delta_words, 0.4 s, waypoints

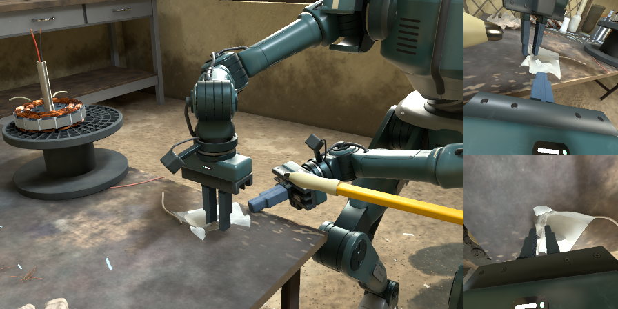R -32 408 699, -1 100 0, -81 -1 59, 18. L 35 420 772, -87 20 -45, -45 2 89, 0. Camera 432, -1 38 92, 100 2 0

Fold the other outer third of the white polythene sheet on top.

R left 1 down 14 near 2 close 1 L right 0 tipaway 1 open 1
